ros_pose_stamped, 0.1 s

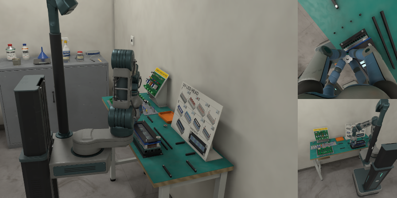R 320 255 99, 0 0 -100, 35 -94 0, 19, tips 0 -18 156, 18 0 157, 0 20 157, -19 0 157. Base. Camera 92 -1200 792, 20 91 -36, 98 -20 3
pose: {position: {x: 0.3196, y: 0.2555, z: 0.0988}, orientation: {x: -0.984, y: -0.178, z: -0.002, w: 0.001}}
gripper: {position: 0.0189}
thumb: {thumb_x: 0.0000, thumb_y: -0.0176, thumb_z: 0.1565}
index: {index_x: 0.0182, index_y: 0.0000, index_z: 0.1568}
middle: {middle_x: 0.0000, middle_y: 0.0204, middle_z: 0.1575}
ring: {ring_x: -0.0195, ring_y: 0.0000, ring_z: 0.1570}
base: {forward: 0.0000, left: 0.0000, turn_left: 0.000}

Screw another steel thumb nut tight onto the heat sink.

pose: {position: {x: 0.3202, y: 0.2543, z: 0.0992}, orientation: {x: -0.967, y: -0.254, z: -0.002, w: 0.001}}
gripper: {position: 0.0050}
thumb: {thumb_x: 0.0000, thumb_y: -0.0156, thumb_z: 0.1555}
index: {index_x: 0.0147, index_y: 0.0000, index_z: 0.1548}
middle: {middle_x: 0.0000, middle_y: 0.0164, middle_z: 0.1555}
ring: {ring_x: -0.0160, ring_y: 0.0000, ring_z: 0.1550}
base: {forward: 0.0001, left: 0.0000, turn_left: 0.000}
